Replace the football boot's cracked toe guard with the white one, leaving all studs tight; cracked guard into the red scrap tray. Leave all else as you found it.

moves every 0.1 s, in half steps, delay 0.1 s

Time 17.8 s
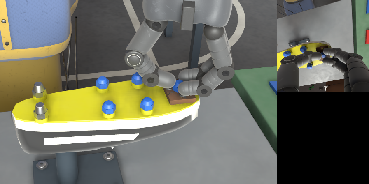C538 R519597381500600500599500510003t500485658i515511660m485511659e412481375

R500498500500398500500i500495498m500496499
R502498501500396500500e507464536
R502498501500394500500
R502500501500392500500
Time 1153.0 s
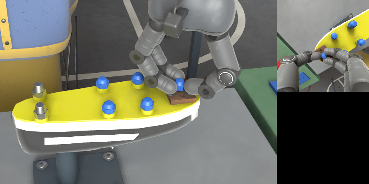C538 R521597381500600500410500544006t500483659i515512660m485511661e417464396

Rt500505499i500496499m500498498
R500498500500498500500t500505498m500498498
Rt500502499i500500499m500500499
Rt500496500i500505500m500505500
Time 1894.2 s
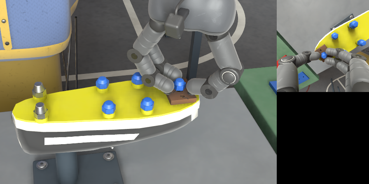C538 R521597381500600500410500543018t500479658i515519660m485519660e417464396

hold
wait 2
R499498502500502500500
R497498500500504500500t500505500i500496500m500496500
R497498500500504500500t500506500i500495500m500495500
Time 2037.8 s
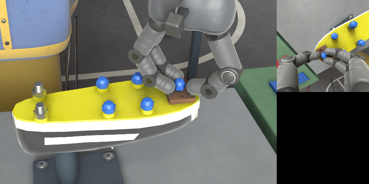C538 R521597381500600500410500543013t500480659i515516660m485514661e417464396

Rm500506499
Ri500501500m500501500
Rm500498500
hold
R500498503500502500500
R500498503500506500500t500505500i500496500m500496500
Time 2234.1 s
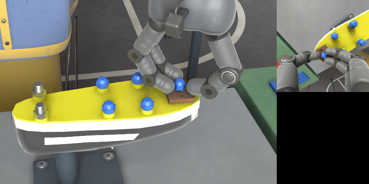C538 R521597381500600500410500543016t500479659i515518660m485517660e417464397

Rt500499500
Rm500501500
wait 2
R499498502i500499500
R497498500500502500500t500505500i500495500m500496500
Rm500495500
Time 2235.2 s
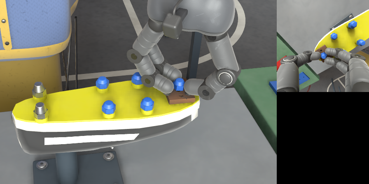C538 R520597380500600500410500544008t500483659i515514661m485515660e417464396

Ri500494500m500494500
Rm500494499
Rt500502499i500499499m500499499
Rt500504498i500499498m500498498
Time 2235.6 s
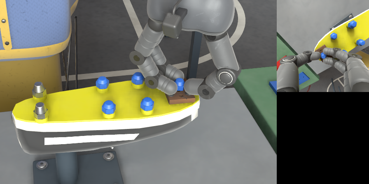C538 R520597381500600500410500544005t500482659i515509661m485511661e416464396

R502498501500498500500t500506497i500498497m500497497
R502498501t500504498i500497498m500497498
Rt500501500i500499500m500499500
Rt500498501i500501501m500501501
Rt500496501i500502501m500502501
Rt500495500i500504500m500503500
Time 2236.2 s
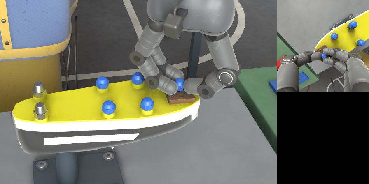C538 R520597381500600500410500543005t500484659i515510661m485512661e417464396

Rt500494500i500505500m500504500
Ri500511499m500509499
Rt500499500m500509499
Ri500505500m500506499
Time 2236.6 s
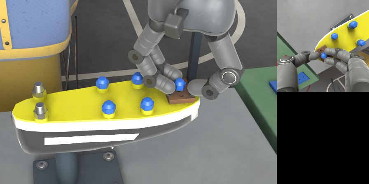C538 R521597380500600500410500543016t500478659i515516660m485517661e417464396

Ri500501500m500501500
hold
Rm500498500
hold
R500498503498502499500t500504500i500496500m500496500
Rt500505500i500495500m500495500
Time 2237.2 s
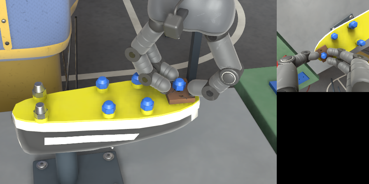C538 R521597380500600500410500543020t500478659i515521660m485521660e417464396

R498498503500502500500i500495500m500495500
Rt500503500i500495500m500495500
R500498503t500503500i500495500m500495500
Rt500498500i500495500m500495500
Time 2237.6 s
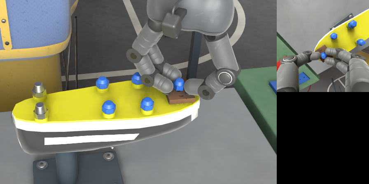C538 R520597381500600500410500545010t500483659i515516660m485515660e416464396

Ri500495500m500495500
Ri500495500m500494500
Rt500501499i500499499m500499499
R502498501500498500500t500504498i500499498m500499498
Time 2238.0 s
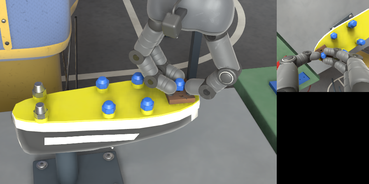C538 R520597381500600500410500545007t500481659i515511661m485511661e416464396

Rt500506498i500498498m500498498
R502498501500498500500t500505498i500497498m500497498
Rt500501499i500500499m500500499
R499496502t500497500i500505500m500505500
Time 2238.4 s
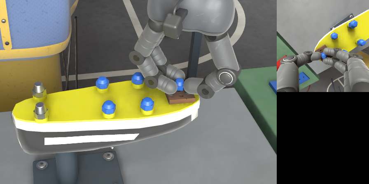C538 R521597381500600500410500543004t500485658i515511660m485511660e416464396

Rt500494501i500509500m500509500
Rt500494501i500509500m500509500
hold
Ri500502500
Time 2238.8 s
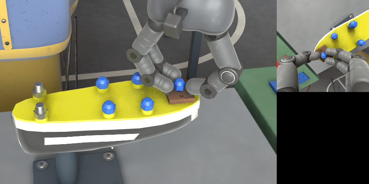C538 R521597381500600500410500543016t500480658i515518660m485518660e416463396

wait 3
Rm500499500
R500498503500504500500t500505500i500496500m500496500
Rt500506500m500495500
Ri500496500m500495500
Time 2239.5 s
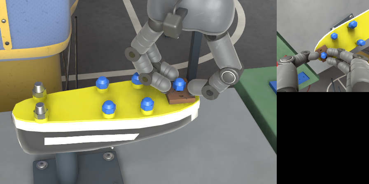C538 R521597381500600500410500544019t500479659i515520660m485520660e416464396

Rt500503500i500495500m500495500
Rt500503500m500495500
Rt500503500i500495500m500495500
Rt500498500i500495500m500495500
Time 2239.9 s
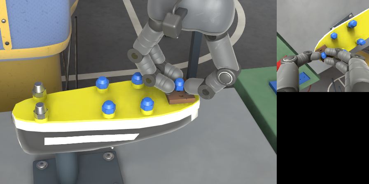C538 R521597381500600500411500545008t500484659i515514660m485514660e416464396

Rm500495500
Rt500500499i500500499m500499499
R502500501500498500500t500504499i500499499m500499499
R502500501500496500500t500506498i500498499m500498498
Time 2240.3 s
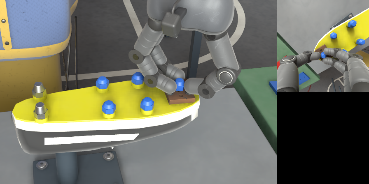C538 R520597381500600500411500545006t500483659i515511660m485511660e416464396

Rt500504498i500498499
R499498502t500499500i500499500m500499500
Rt500497500i500501500m500501500
Rt500496500i500503500m500502500
Rt500495500i500504500m500504500
Rt500495500i500505500m500505500
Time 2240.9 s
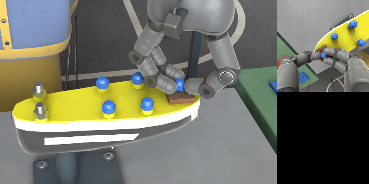C538 R521597381500600500410500543008t500482658i515512660m485512660e416464396

Ri500507500m500510500
Rt500499500m500507500
Rm500504500
hold
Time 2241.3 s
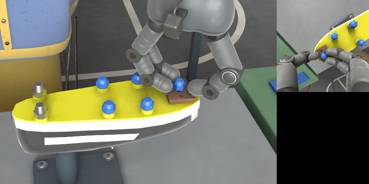C538 R521597381500600500410500543020t500478658i515519660m485520660e416464396

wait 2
R500498503499502502500t500505500i500496500m500496500
R500498503499504502500t500506500i500495500m500495500
Rm500495500
Rt500504500i500495500m500495500
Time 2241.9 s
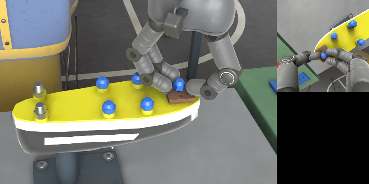C538 R521597381500600500411500545014t500482659i515518660m485518660e417464397

Ri500495500m500495500
Rt500498500i500495500m500495500
Ri500495500m500495500
Ri500501500m500494500
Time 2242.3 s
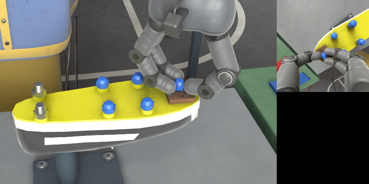C538 R521597381499600500411500545007t500483659i515512660m485512661e417464396

Rt500501499i500500499m500499499
R502498501500498500500t500503499i500498499m500499498
R502498501500496500500t500505498i500496498m500498497
Rm500497498
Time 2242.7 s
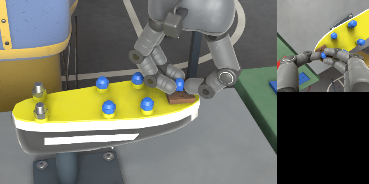C538 R521597381500600500410500544006t500484658i515512660m485511660e417464396

Rt500501499i500500499m500500499
Rt500496500i500505500m500506500
Rt500494500i500509500m500509500
Rt500494501i500508501m500509501
hold
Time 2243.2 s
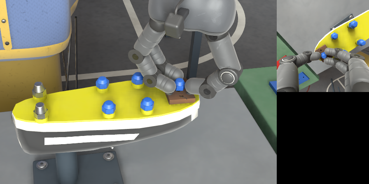C538 R521597381500600500410500543012t500481658i515515659m485516660e417464397

Rm500502500
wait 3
R499498502
R499498502498502499500t500505500i500495500m500496500
Rt500506500m500495500
